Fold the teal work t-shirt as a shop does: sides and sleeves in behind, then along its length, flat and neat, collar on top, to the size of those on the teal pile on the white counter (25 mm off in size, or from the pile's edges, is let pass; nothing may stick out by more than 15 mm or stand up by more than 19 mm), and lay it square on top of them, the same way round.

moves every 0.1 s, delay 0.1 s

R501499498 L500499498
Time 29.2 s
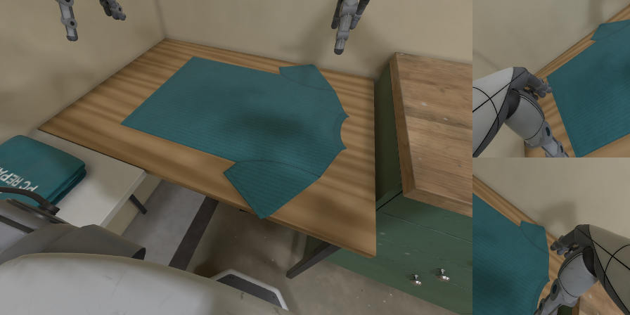C553 R552546365500600500535500594104t509490633i525612635m507613635r489613631e614519296 L428544373500600500465500406104t509510633i525388635m506387635r489387631e361538298 E521552

E510499
E534497
E567495
E599493
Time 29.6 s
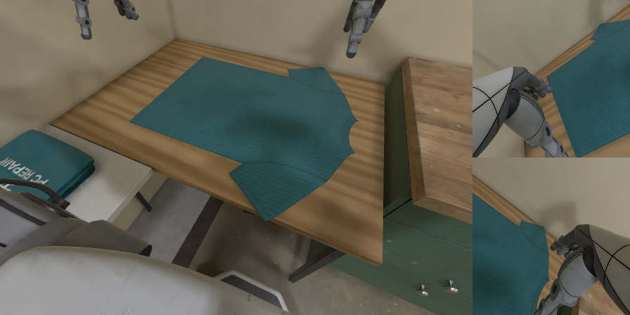C553 R562546361500600500542500591104t509490633i525612635m507613635r489613631e619519287 L438544378500600500458500409104t509510633i525388635m506387635r489387631e366538309 E525552

R500499499 E621491
E629491
E619491
E593493
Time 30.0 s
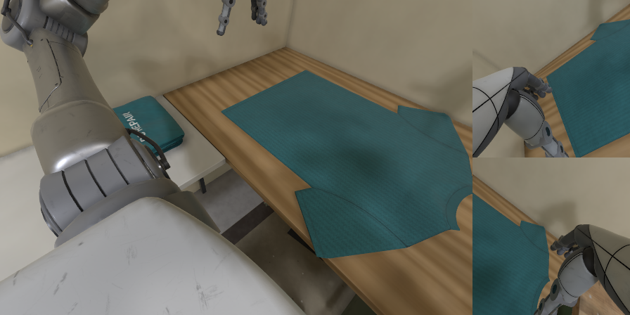C550 R616547316500600500580500560104t509490633i525612635m507613635r489613631e630520224 L516545390500600500420500440104t509510633i525388635m506387635r489387631e419539364 E554550

E557496
hold
hold
hold
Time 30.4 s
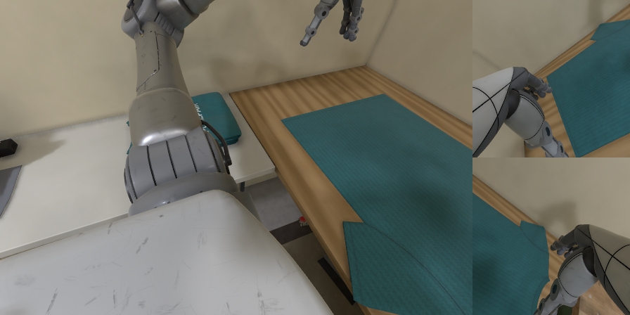C549 R633547284500600500593500537104t509490633i525612635m507613635r489613631e623520191 L555545381500600500407500463104t509510633i525388635m506387635r489387631e455539380 E569549

hold
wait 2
B499501500
B492505500
B479513500
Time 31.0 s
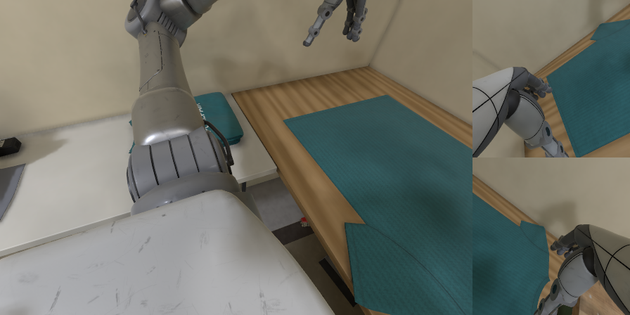C549 R633547283500600500593500537104t509490633i525612635m507613635r489613631e623520191 L556545381500600500407500463104t509510633i525388635m506387635r489387631e456539381 E569549

L496498499 B467521500
B461525500
B463523500
B472517500
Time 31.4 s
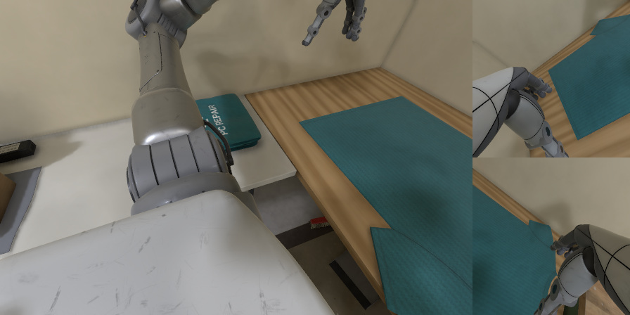C549 R633546283500600500593500537104t509490633i525612635m507613635r489613631e624520190 L556545381501600499407500463104t509510633i525388635m506387635r489387631e457540380 E569549

B486509500
hold
hold
hold
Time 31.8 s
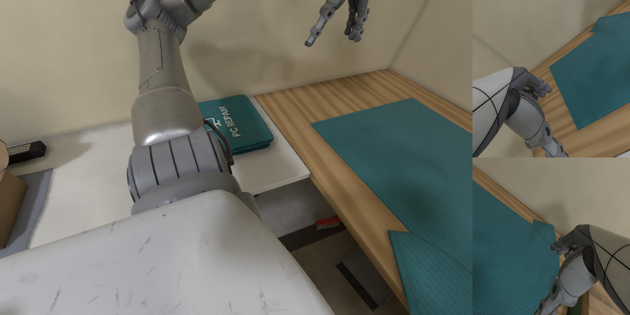C549 R634547283500600500593500537104t509490633i525612635m507613635r489613631e623521190 L557545380500600500407500463104t509510633i525388635m506387635r489387631e456538380 E569549

hold
hold
hold
hold
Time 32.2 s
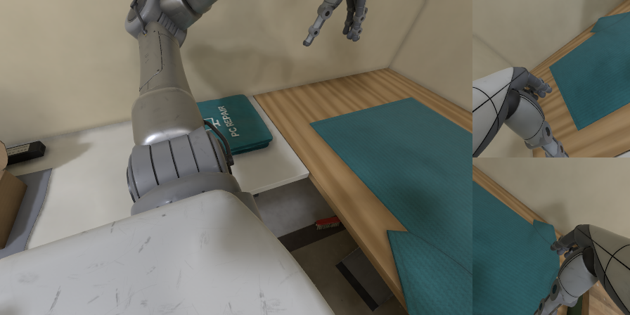C549 R633547283500600500593500537104t509490633i525612635m507613635r489613631e623520191 L556545381500600500407500463104t509510633i525388635m506387635r489387631e456539380 E569549

hold
hold
hold
R499496499 L499496499
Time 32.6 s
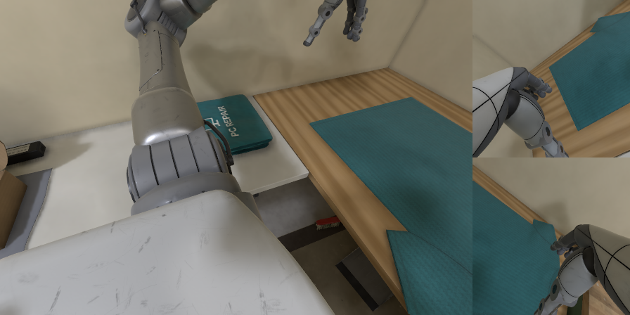C549 R633547283500600500593500537104t509490633i525612635m507613635r489613631e623520191 L556545381500600500407500463104t509510633i525388635m506387635r489387631e456539380 E569549

R499490499e500492501 L499490498e500489500
R499483498e500484501 L499482498e500482500
R499476498e500479501 L499476498e500476500
R499472498e499477502 L499472498e501472499
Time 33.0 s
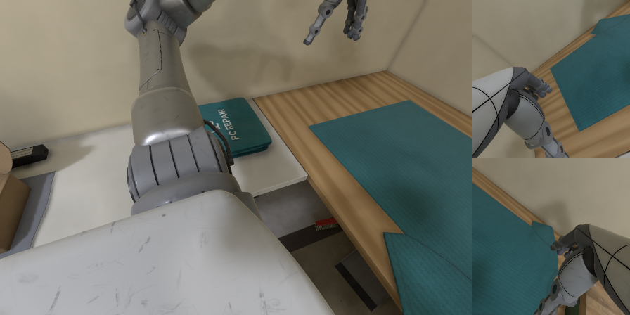C549 R633546283500600500593500537104t509490633i525612635m507613635r489613631e623520191 L556544381500600500407500463104t509510633i525388635m506387635r489387631e456538380 E569549

R499476499e500479502 L499476499e500475499
R499479499e500480502 L499478499e500478500
R500479499e500480501 L500479499e500478500
R500479498e500481501 L499479499e500478500
